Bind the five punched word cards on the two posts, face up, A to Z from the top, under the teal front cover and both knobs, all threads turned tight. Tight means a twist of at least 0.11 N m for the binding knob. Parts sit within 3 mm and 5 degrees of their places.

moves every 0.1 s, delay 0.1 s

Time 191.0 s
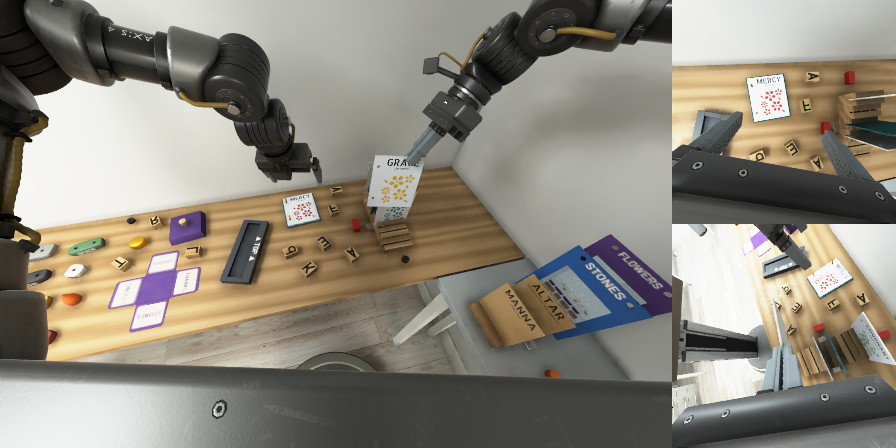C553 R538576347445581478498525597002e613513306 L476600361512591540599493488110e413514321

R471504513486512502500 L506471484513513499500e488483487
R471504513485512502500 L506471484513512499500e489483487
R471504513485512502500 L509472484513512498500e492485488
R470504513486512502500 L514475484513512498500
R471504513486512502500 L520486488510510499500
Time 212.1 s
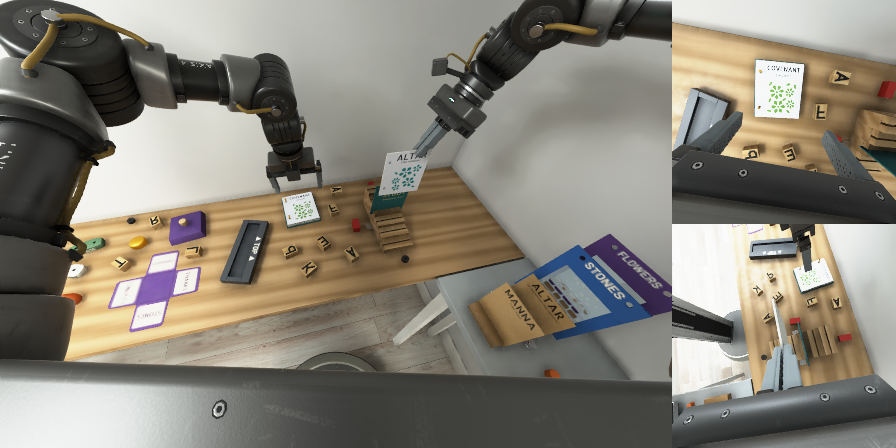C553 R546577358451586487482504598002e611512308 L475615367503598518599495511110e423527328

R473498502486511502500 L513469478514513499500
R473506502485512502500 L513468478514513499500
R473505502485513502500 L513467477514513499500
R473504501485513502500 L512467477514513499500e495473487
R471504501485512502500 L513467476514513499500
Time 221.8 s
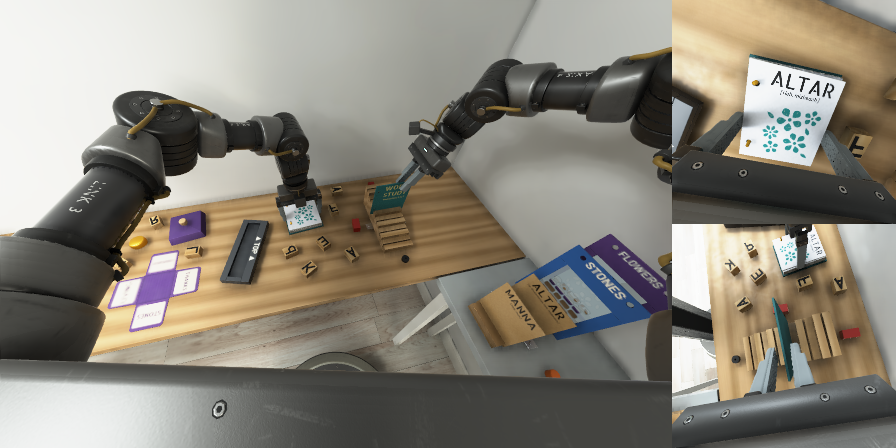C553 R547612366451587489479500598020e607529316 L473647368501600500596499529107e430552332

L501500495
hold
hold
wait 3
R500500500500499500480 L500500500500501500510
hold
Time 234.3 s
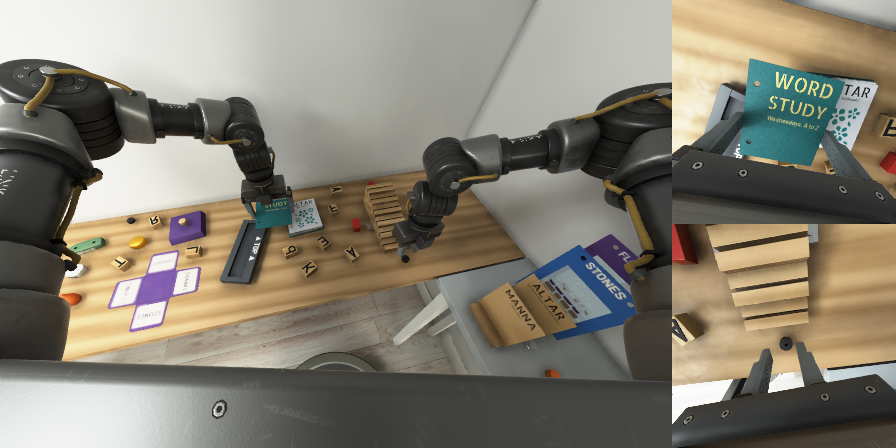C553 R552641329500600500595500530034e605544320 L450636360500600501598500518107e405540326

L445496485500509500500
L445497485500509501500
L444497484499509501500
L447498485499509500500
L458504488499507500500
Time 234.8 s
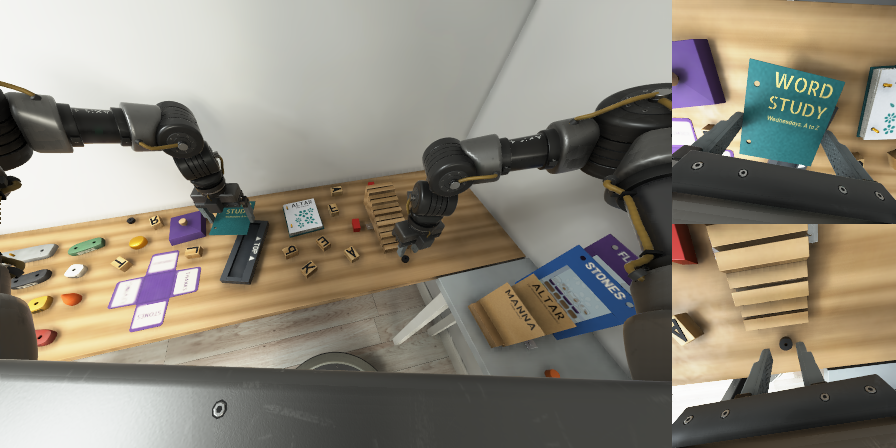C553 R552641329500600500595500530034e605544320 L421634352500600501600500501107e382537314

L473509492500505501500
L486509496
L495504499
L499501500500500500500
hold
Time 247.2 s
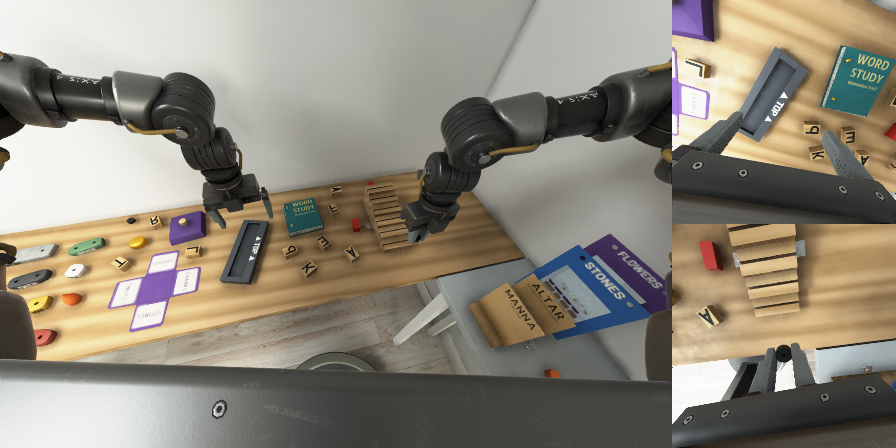C553 R552621329500600500595500530021e607528317 L443618340500600501596499529110e391526317

hold
L500500500
hold
hold
B503500505
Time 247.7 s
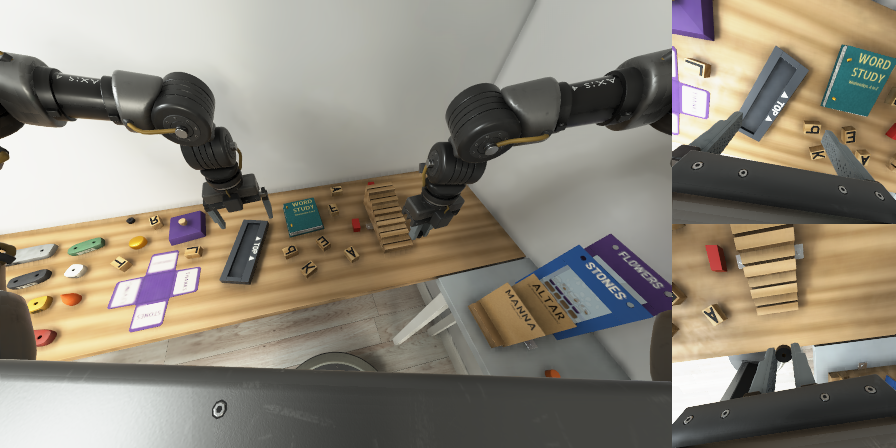C553 R552618328500600500595500530021e606524315 L443618340500600500596500529110e391526317

B511500518
B522501536
R498501503 L498502503 B531501552
R497501504 L497503503 B537502560
L497502501 B537502560
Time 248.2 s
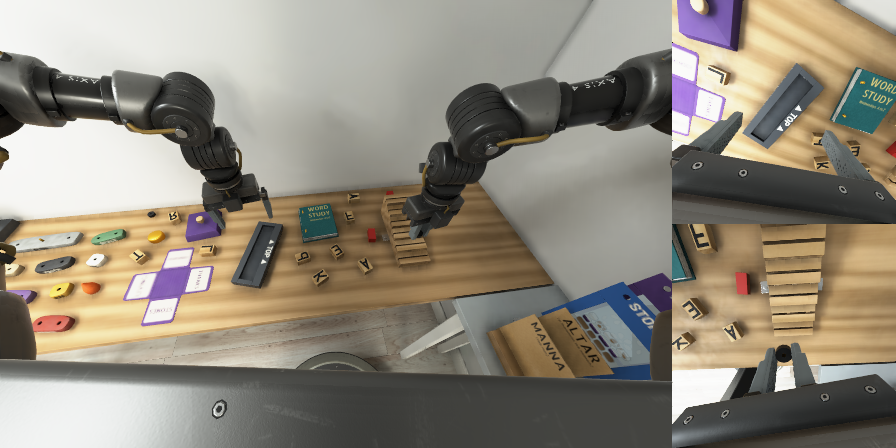C553 R552618328500600500595500530021e608524311 L442618340500600500596500529110e392526317

B532502552
B522501537
L502498497 B510501517
hold
R503499497 L503497498
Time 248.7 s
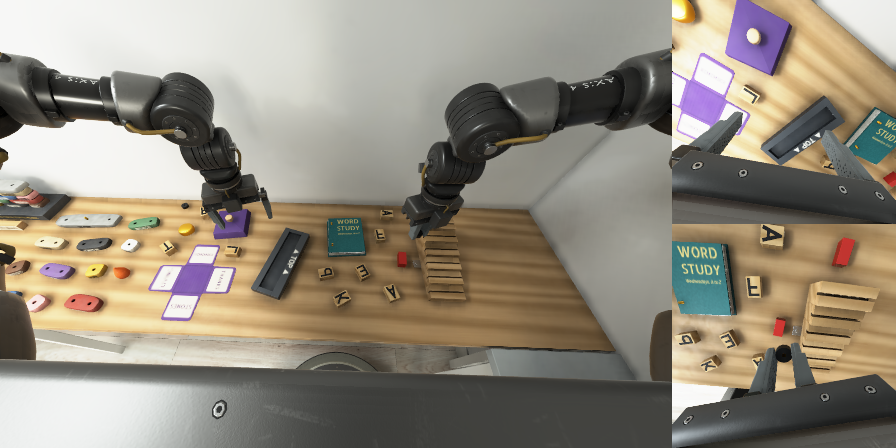C553 R552618328500600499595500530021e607524314 L443618339501600500596499529110e391526316

hold
hold
R499500501
hold
hold
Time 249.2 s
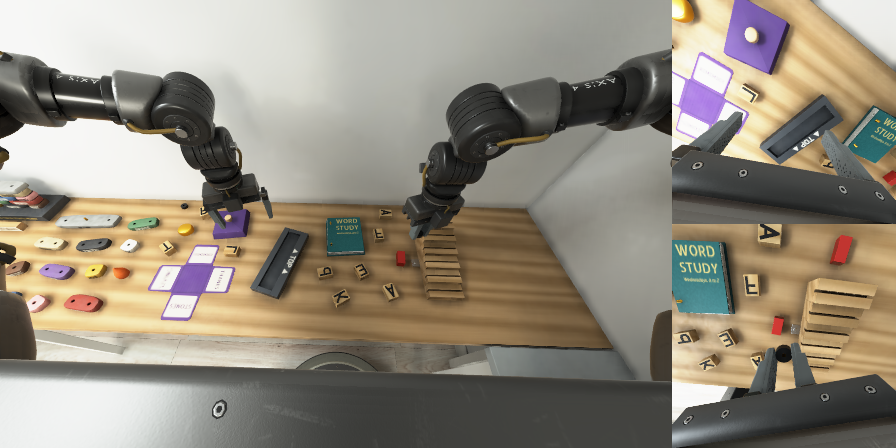C553 R553618328500600500595500530021e607524314 L443618340500600500596500529110e391526316

hold
R500500500
L500501500
R495500501500498500500 L500500500 B500500500
R485501502500493500500
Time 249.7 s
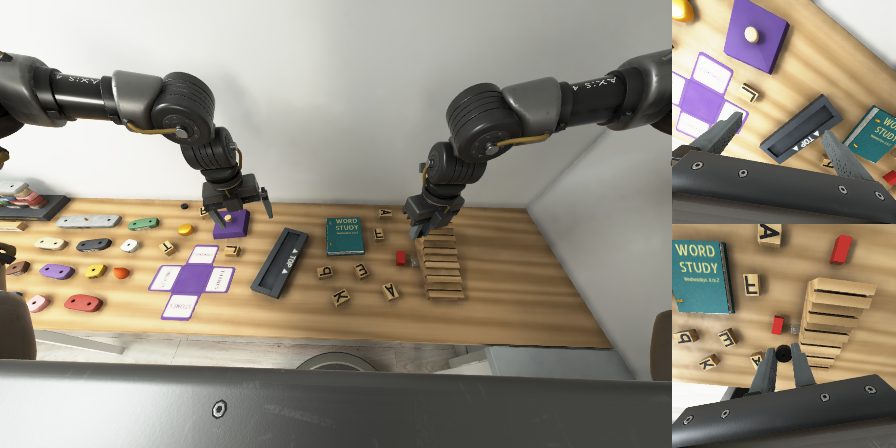C553 R552617328500600500595500530021e607524315 L443618340500600500596500529110e391526317

R474502504500487500500
R465503506500484500500
R461504508500482500500
R460504508500481500500
R461504507501481501500
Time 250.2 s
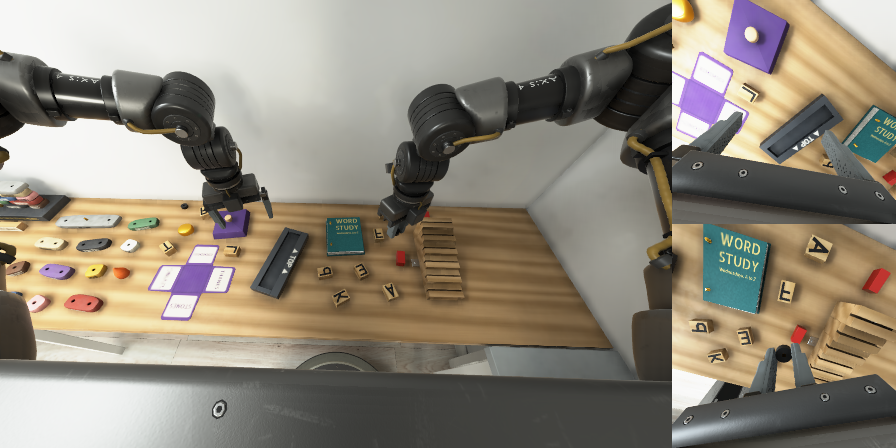C553 R537619331501600499584500554021e593525320 L443618340500600500596500529110e391526317

R461504507501481501500e462500508
R461503507500481500500
R461503507500482500500
R460504507500482500500
R461504508501481500500
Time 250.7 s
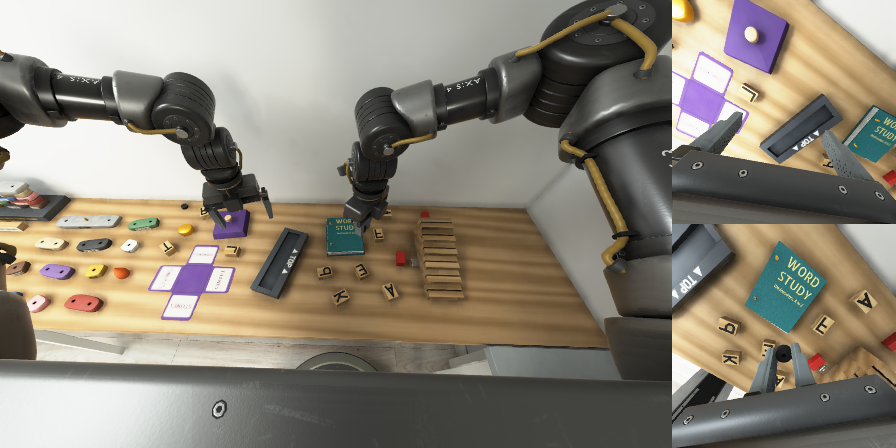C553 R516621335500600500562500579021e573526325 L443618340500600500596500529110e391526317

R462505508501481501500
R463509507500482501500
R469515506500485500500
R482524503500491500500
R494526501
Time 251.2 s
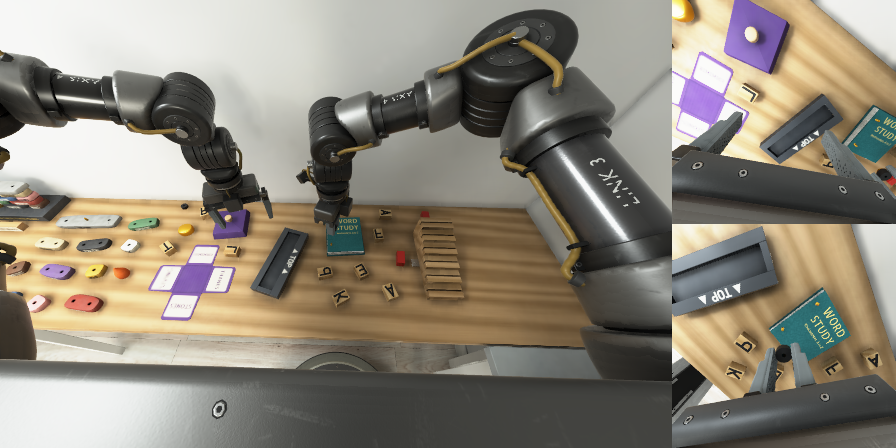C553 R498627339501600500535500594021e553529325 L443618340500600500596500529110e391526317

R500517500
R501506500
R500501500
hold
hold
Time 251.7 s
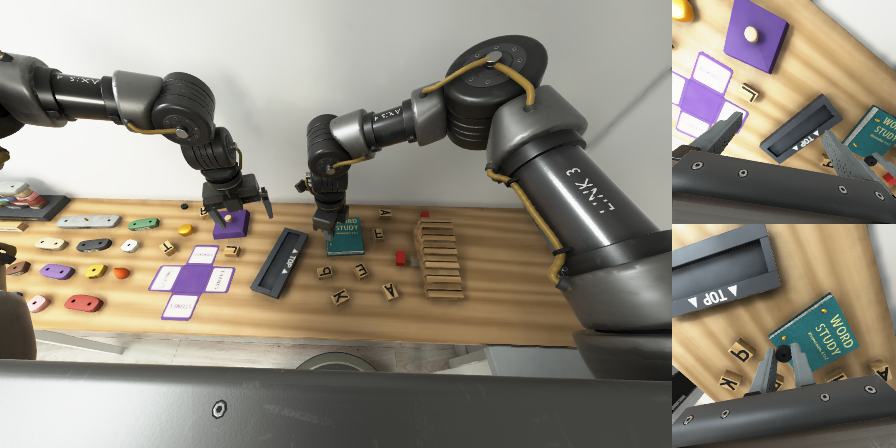C553 R497633339500600500534500594021e550535326 L443618340500600500596500529110e391526317

hold
hold
R501509499
R500519499
R500522499
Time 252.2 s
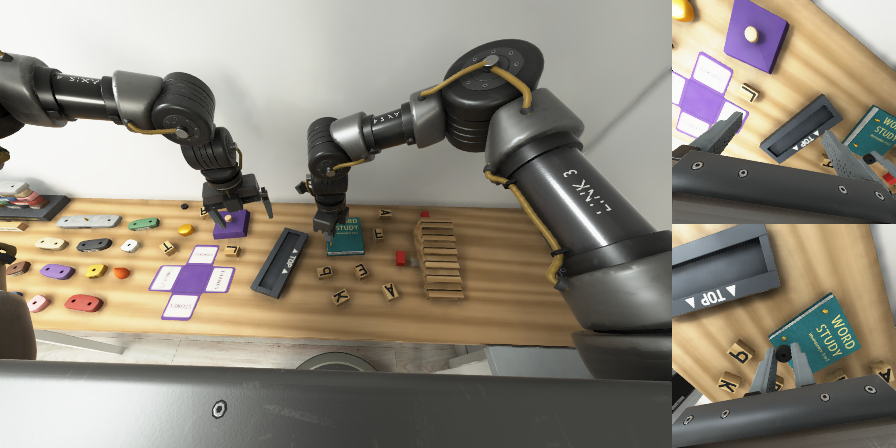C553 R498635339500600500534500594021e550536326 L443618340500600500596500529110e391526317

R500519500
R501514500501500500500 L500500500
R500510499
R500508500
R500507500
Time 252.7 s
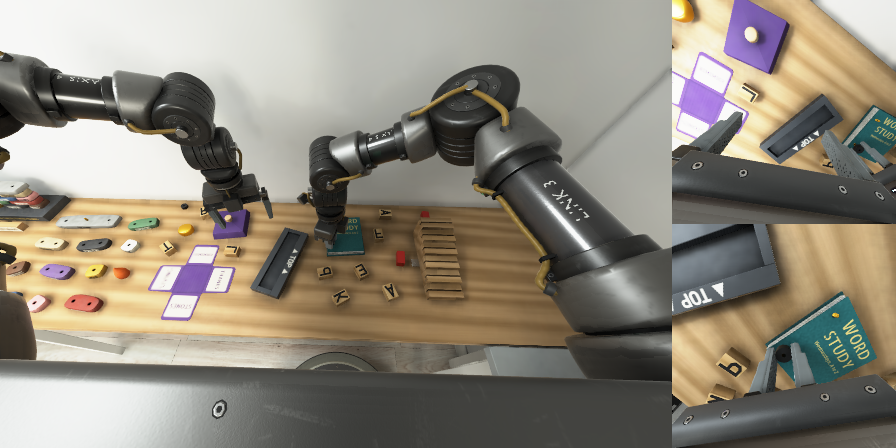C553 R498643339500600500534499594021e549542327 L443618340500600500596500529110e391526317

R500506500
hold
hold
R500501500500523500500e503503501
R500502500500545500500
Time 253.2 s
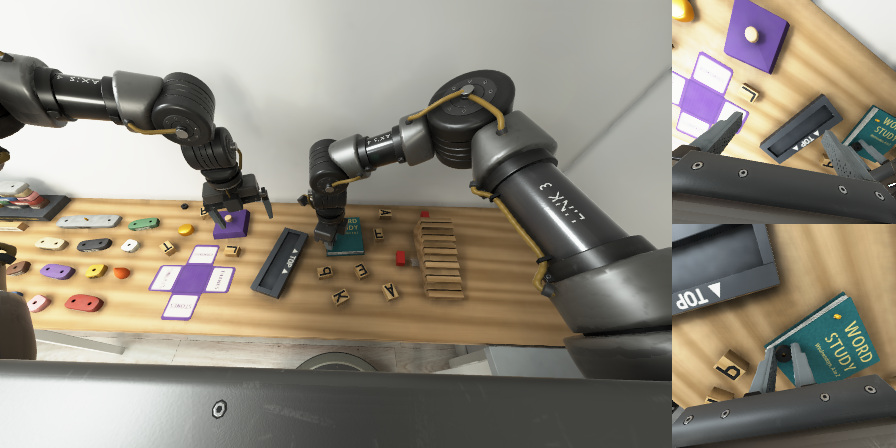C553 R498645339500600500536499593021e549544327 L443618340500600500596500529110e391526317

R500502500500557501500
R501502500500557501500
R501502500500558500500
R501502500500558500500e502508501
R501502500500558500500e501504501
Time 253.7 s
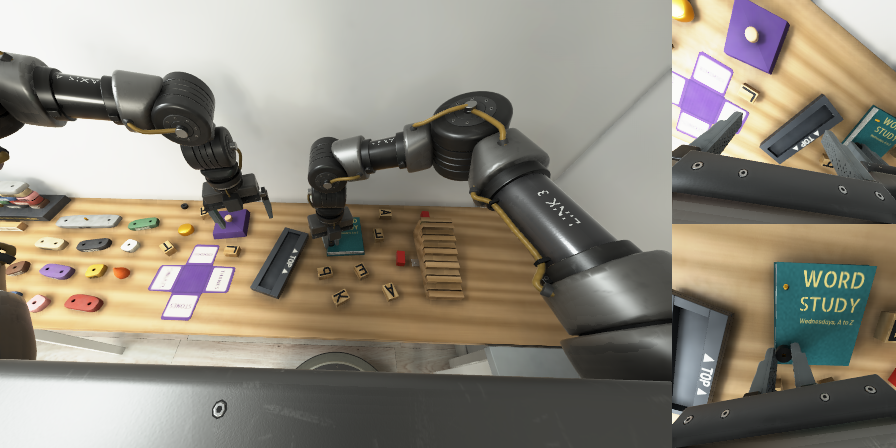C553 R498645339500600501598500520021e551550327 L443618340500600500596500529110e391526317

R501502500500558500500e500501501
R501502500500557500500e501503501
R502502500500558500500e501501501
R502502500500558501500e502503500 Le500500500
R501502500500557501500e501499500 Le500499500
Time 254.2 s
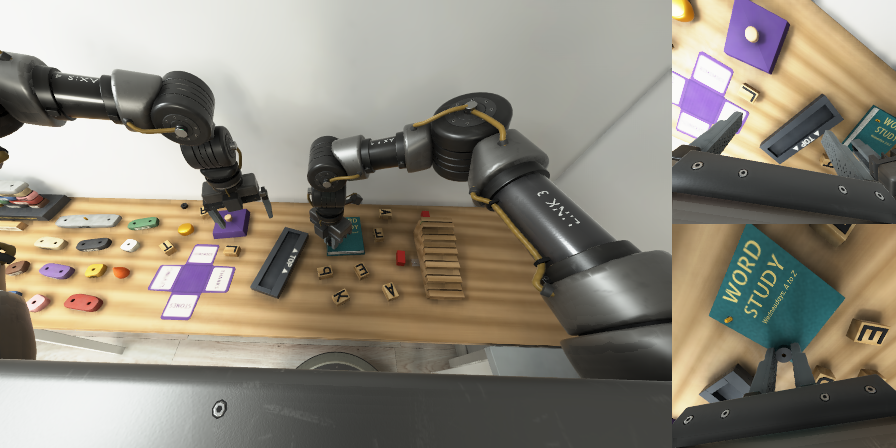C553 R498645339500600500568500427021e552551327 L443618340500600500596500529110e391526317

R501502500500558500500
R501502500500557500500e501502501
R501502500500558500500e501503501
R501502499500558500500e500499500
R501502499500558500500e500500501
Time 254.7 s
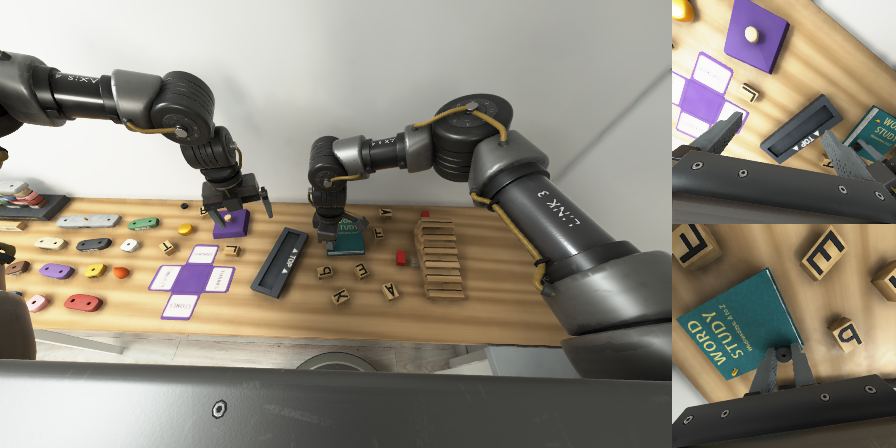C553 R498644339500600500473500404021e552551328 L443618340500600500596500529110e391526317

R501502499500557500500e500500501
R501502499500557500500
R501501499500554500511e504510500
R501501499499534500500
R500500500500510500500
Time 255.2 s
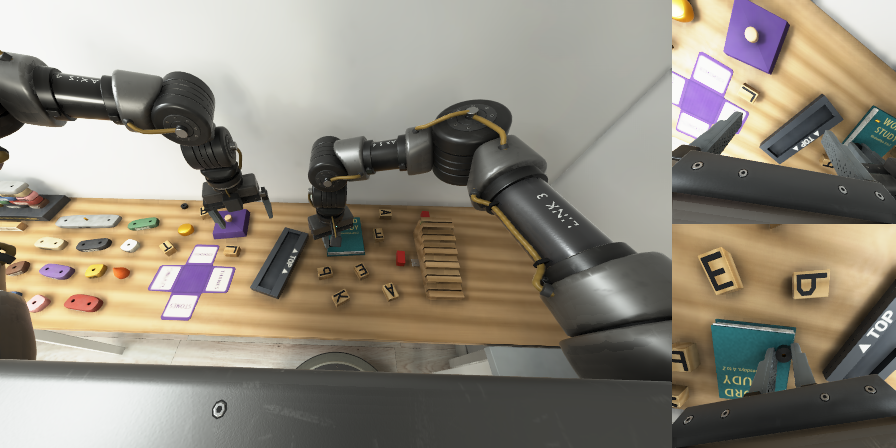C553 R498644339500600500405500468021e553552328 L443618340500600500596500529110e391526317

R500499500500479500500
R500499500500455500500
R500499500500444500500e496484500
R500499500500443500500
R500499500500442500500
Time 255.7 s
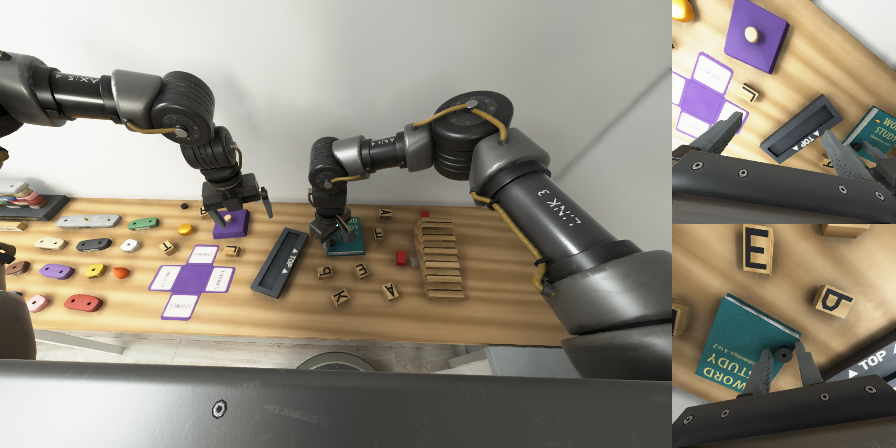C553 R498645339500600500438500422032e552550327 L443618340500600500596500529110e391526317

R500500499500441500500e494484498
R500500500500441500500
R500500500500442500500
R500500500500443500500e490483496
R500499500500442500500e495491498
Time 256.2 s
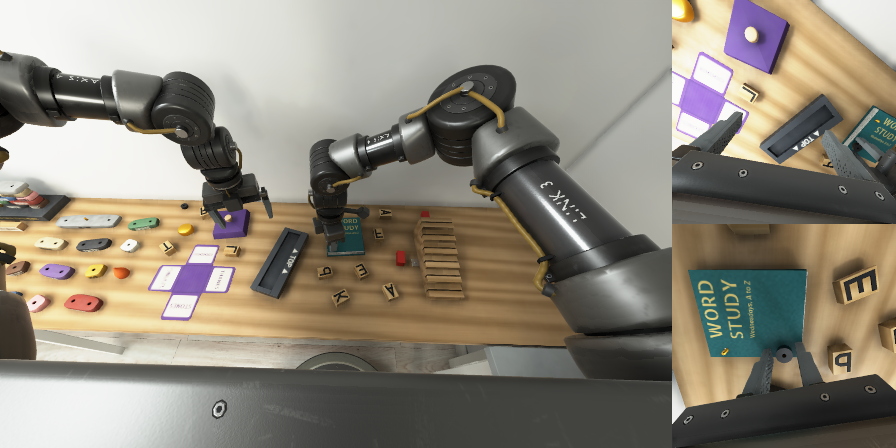C553 R498645339500600500537500407032e548542326 L443618340500600500596500529110e391526317

R500499499500441500500e500500500
R501500500500442500500
R501500500500442500500e500500500
R500500500500442500500
R500500500500442500500e500501500
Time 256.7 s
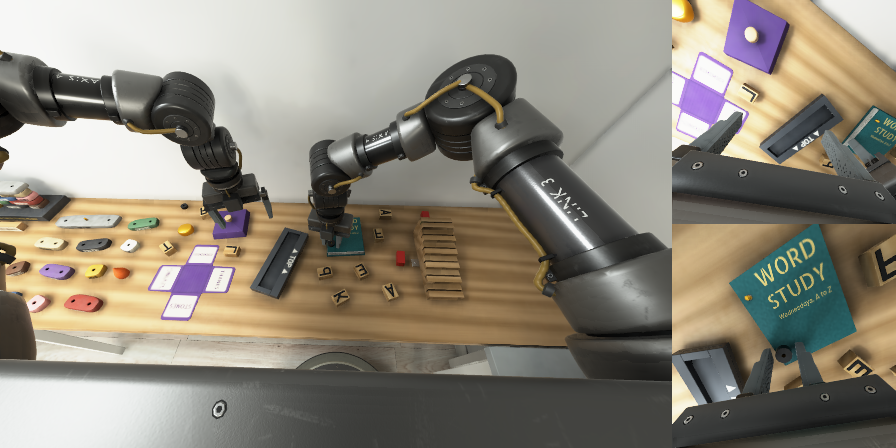C553 R498645339500600500597500475032e547539326 L443618340500600500596500529110e391526317

R500499500500442500500e500500500
R500500500500442500500e500500500
R500500500500442500500e500500500
R500500500500442500500e500500500
R500500500500442500500e500500500
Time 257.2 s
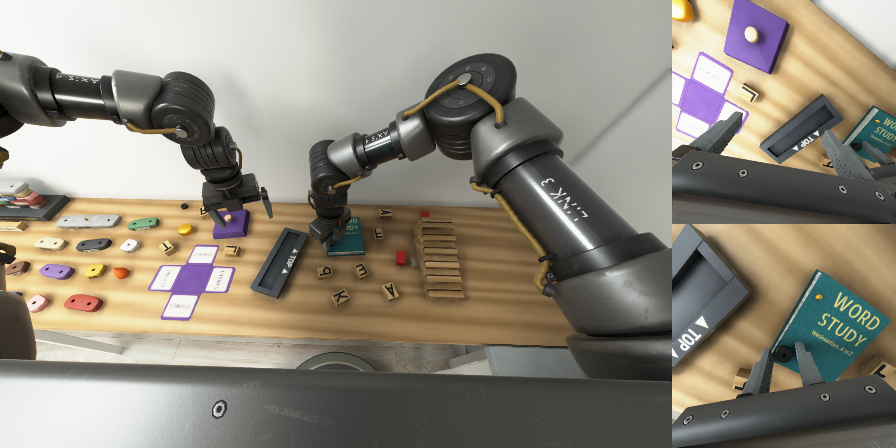C553 R498645339500600500563500578032e546539326 L443618340500600500596500529110e391526317

R500500500500442500500e500499500
R500500500500442500500e500499500
R500500500500441500500e500500500
R500500500500444500500e503503501
R500500500500455500500e503503501
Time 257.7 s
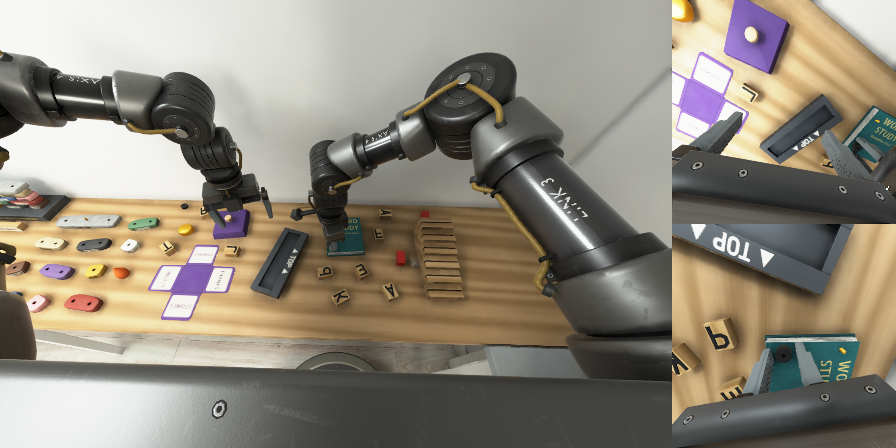C553 R498645339500600500464500593032e546539326 L443618340500600500596500529110e391526317

R501500500500469500478
R500500500500483500500
R500499499500493500500
hold
R500500500
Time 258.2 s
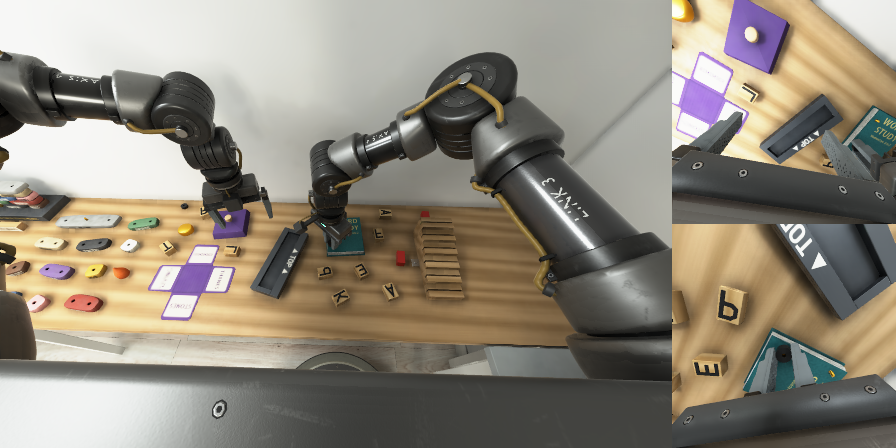C553 R498645339500600500431500572020e547539326 L443618340500600500596500529110e391526317

hold
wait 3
R500500500500522500500
R500500500500545500500
R500501500500555500500
R500501500500556500500
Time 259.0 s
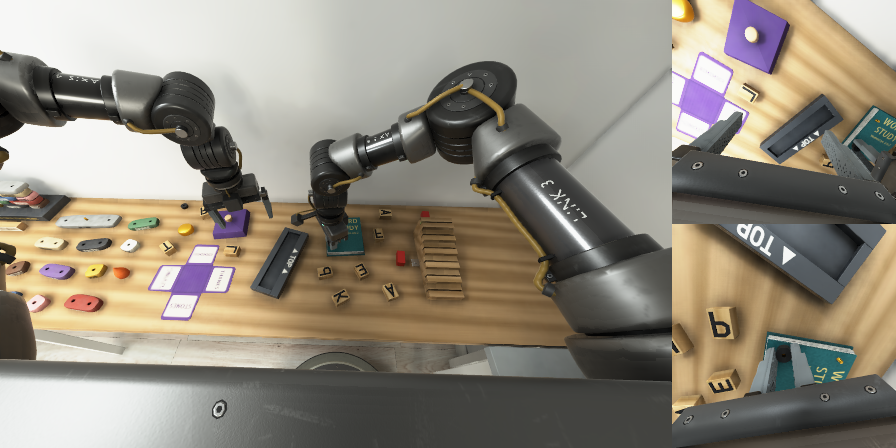C553 R498645339500600500465500594020e548541326 L443618340500600500596500529110e391526317

R500501500500556500500
R500501500500556501500
R500501500500556501500
R500501500500555500500
R501501500500555500500e502506501
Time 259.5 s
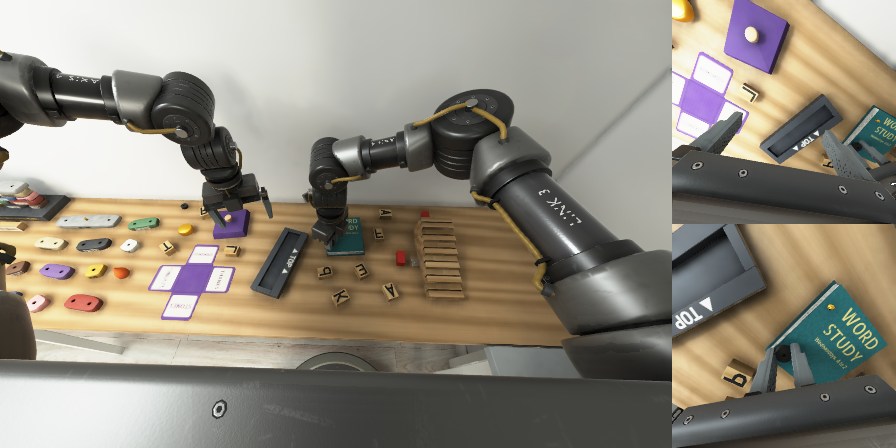C553 R498645339500600500560500580020e551549327 L443618340500600500596500529110e391526317

R501501500500556500500e501501501
R501501500500556500500e499497500 Le500500500
R500501499500556500500e499500500
R500501499500555500500e499500500
R500501499500556500500e500502500 Le500500500
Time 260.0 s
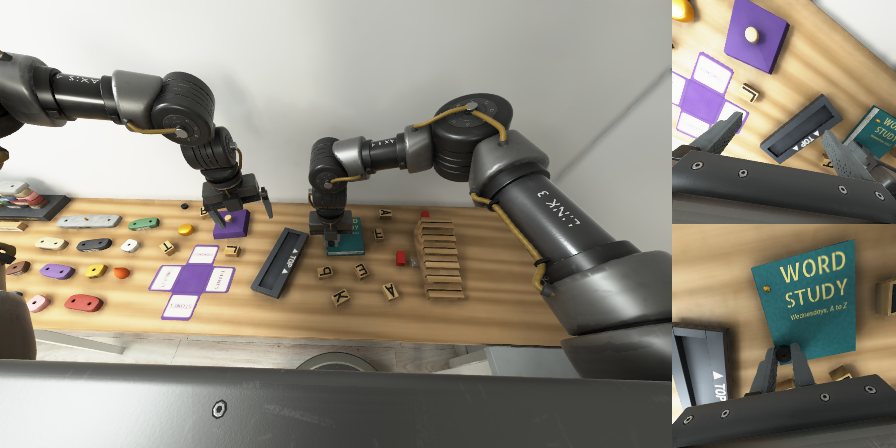C553 R498645339500600500600500493020e552551327 L443618340500600500596500529110e391526317

R500501500500556500500e499500500
R501501500499556500500e501503500
R501501499499555500500e501502500
R501501500500556500500e500499500
R500501499500556500500e499498500
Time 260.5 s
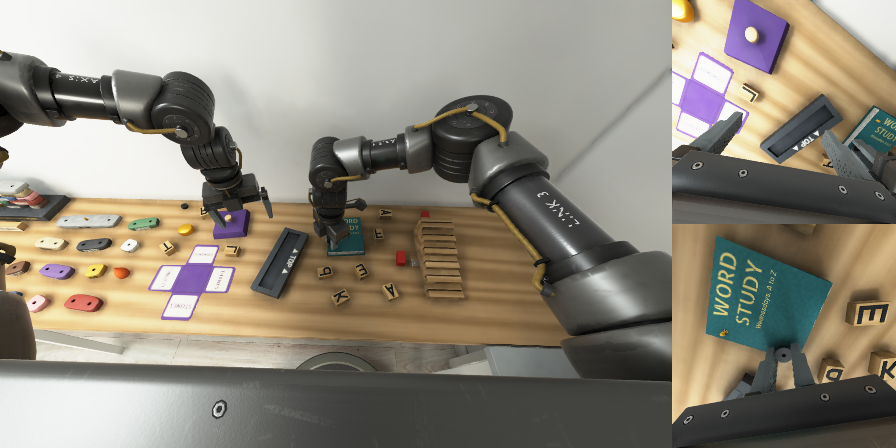C553 R498645339500600500548500412020e552551327 L443618340500600500596500529110e391526317

R500501499500556500500e500500500
R500501500500556500500e500501501
R500501500500556500500e500501500 Le500500500
R500501500500555500500e500501501
R500501500500556500500
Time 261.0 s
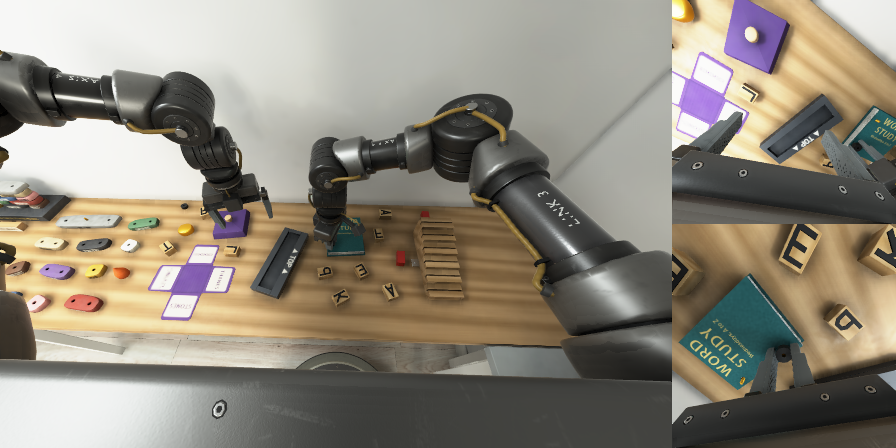C553 R498645339500600500452500412019e552551327 L443618340500600500596500529110e391526317

R500501500500556500500e501505501
R500501499500552500512e501502500 Le500501500
R500500499500533500500
R500500500500509500500
R500499501500479500500
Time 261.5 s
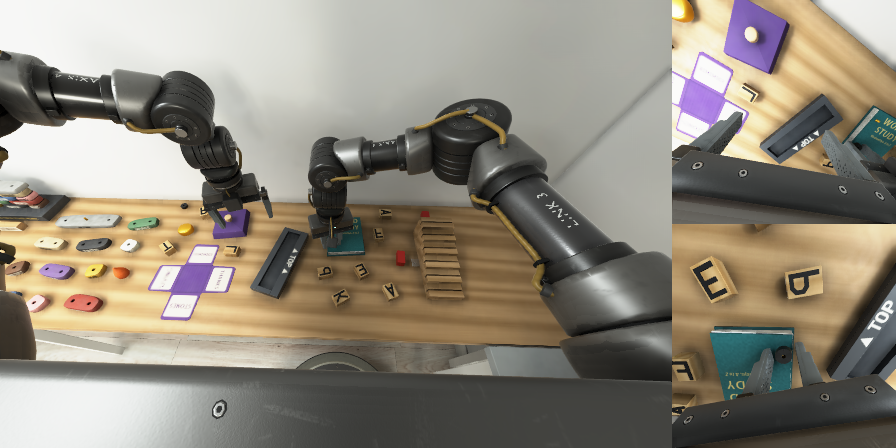C553 R498645339500600500404500472031e552552328 L443618340500600500596500529110e391526317

R500499500500455500500
R500499499500443500500e495484499
R500500499500442500500
R500499500500442500500
R500500500500442500500e494485498
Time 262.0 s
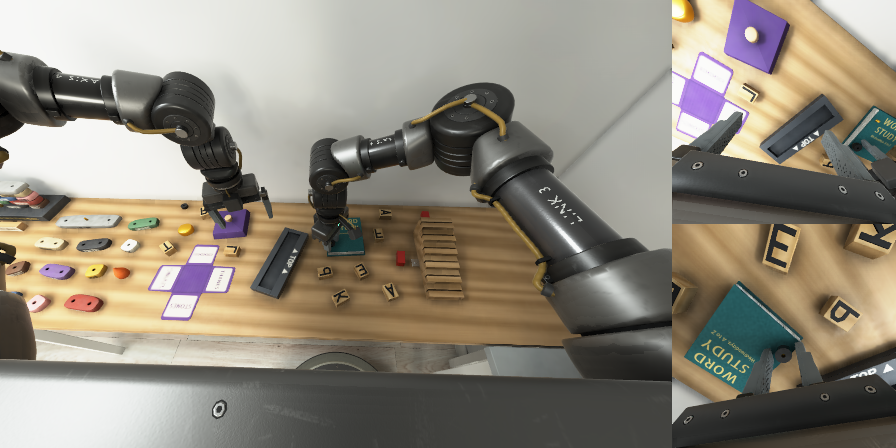C553 R498645339500600500456500410031e551547327 L443618340500600500596500529110e391526317

R500500500500442500500
R500500500500442500500e489482496
R500499500500441500500e492488497
R500499500500441500500e495493498
R501500500500443500500e500500500
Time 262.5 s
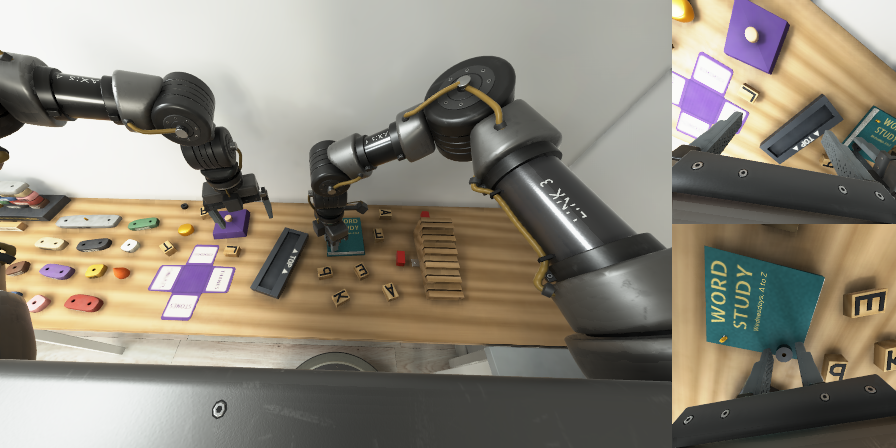C553 R498645339500600500556500417031e547540326 L443618340500600500596500529110e391526317

R501500500500443500500e502504501
R501500500500442500500
R500500500500442500500e500500500
R500499500500442500500e500500500
R500500500500442500500e500500500
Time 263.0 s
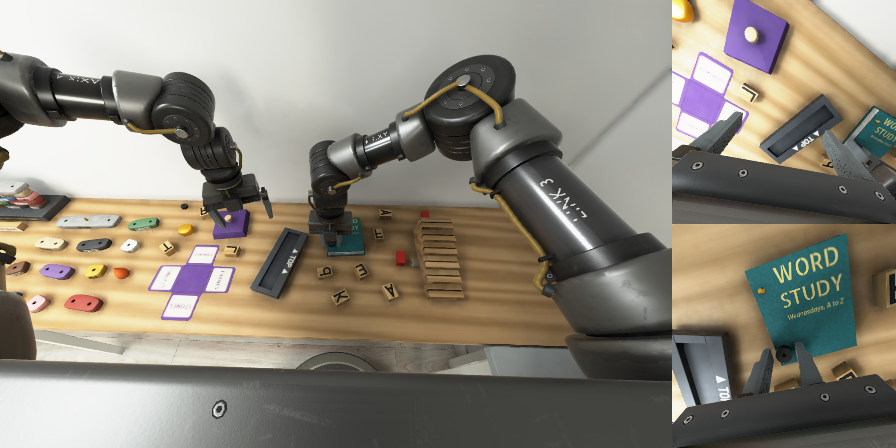C553 R498645339500600500600500506031e546539326 L443618340500600500596500529110e391526317

R500500501500441500500e500500500
R500500500500441500500e500500500
R500500500500442500500e501499500
R500499500500442500500e500500500
R500500500500442500500e501499500
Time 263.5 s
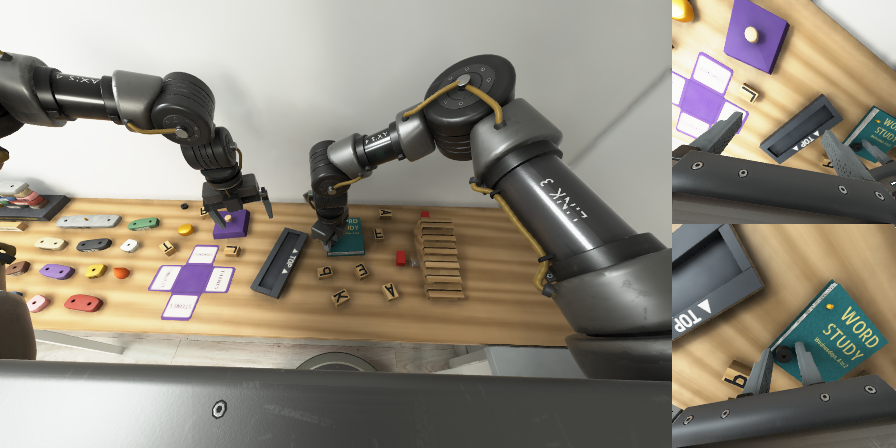C553 R498645339500600500545500589031e546539326 L443618340500600500596500529110e391526317

R500500500500442500500e500500500
R500500499500442500500e501498500
R500500499500442500500e500500500
R500500500500442500500e503502501
R500500500500444500500e500500500
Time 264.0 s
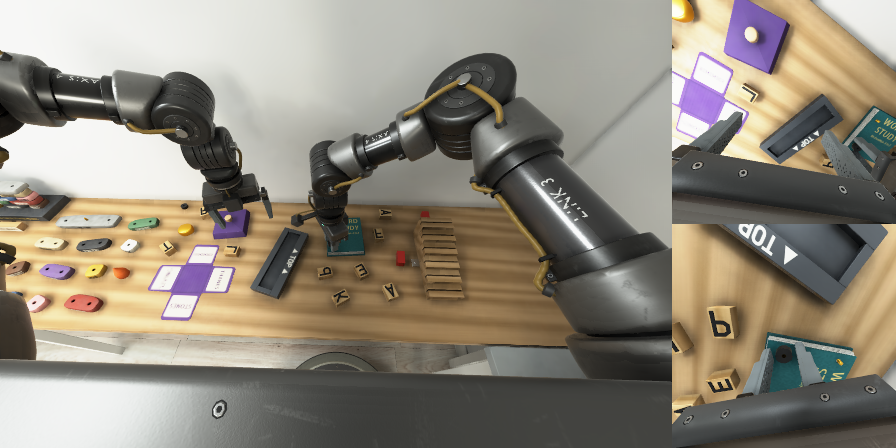C553 R498645339500600500445500584031e546539326 L443618340500600500596500529110e391526317

R500500500500457500500
R500500500500471500478
R500500500500485500500
hold
R501500499500499500500
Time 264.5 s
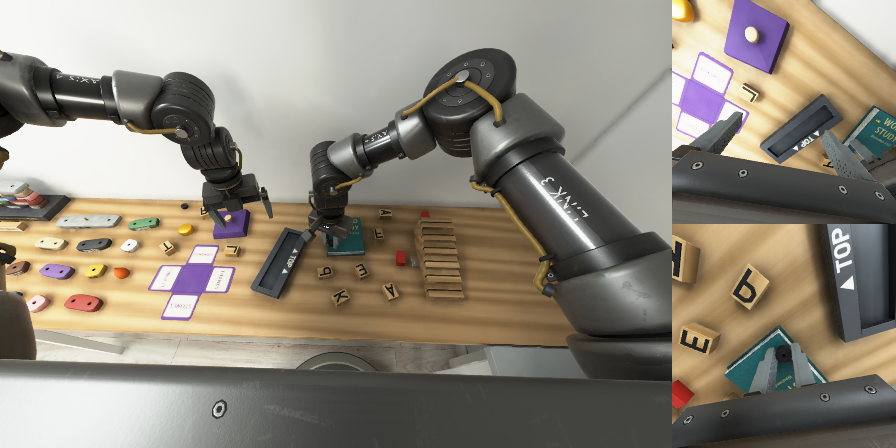C553 R498645339500600500409500541020e546538325 L443618340500600500596500529110e391526317

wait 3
R500500500
hold
hold
R500500500500522500500
R500500500500545500500
R500500500500555500500
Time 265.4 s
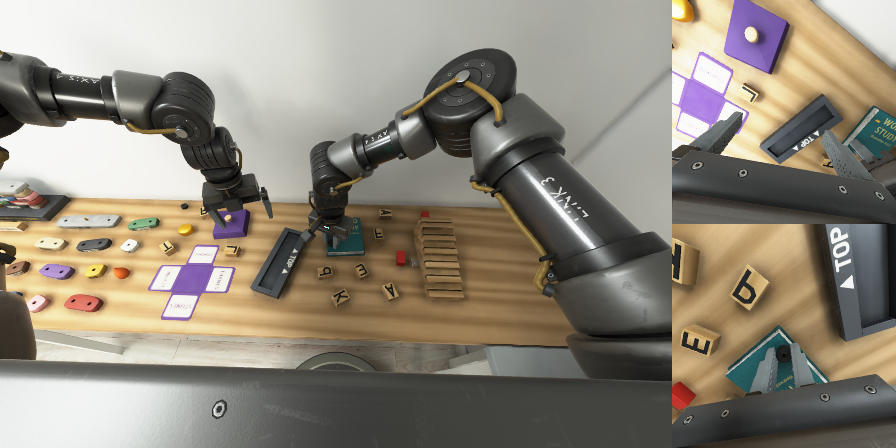C553 R498645339500600500413500550019e546538326 L443618340500600500596500529110e391526317

R500501500500555500500
R500501500500556500500
R500501500500556501500
R500501500500556501500
R500501500500555501500
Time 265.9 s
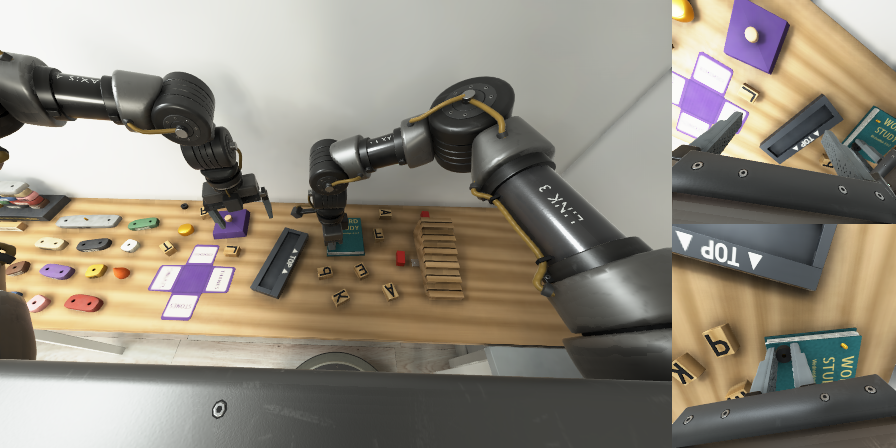C553 R498645339500600501495500600019e550546327 L443618340500600500596500529110e391526317

R500501500500555500500
R500501500500555500500e501505501
R500501500500555500500e500501501
R500501500500556500500e499499500
R500501500500556500500e500502500
